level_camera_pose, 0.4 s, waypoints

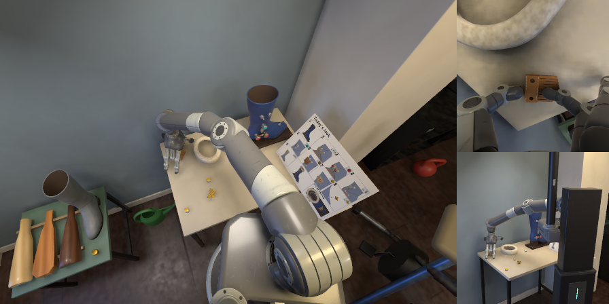R -276 996 602, -1 100 0, -23 0 -97, 35, tips 0 -30 158, 30 125 157, 0 28 161, -30 123 159. Base. Head 5 59. Camera 1005, 0 86 52, 100 0 0
R431749401499600500477500403035t500500500i500500500m500500500r500500500 B500500500 E500500

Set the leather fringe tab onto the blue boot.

R431749401499600500477500403019t500507500m500491500r500503498
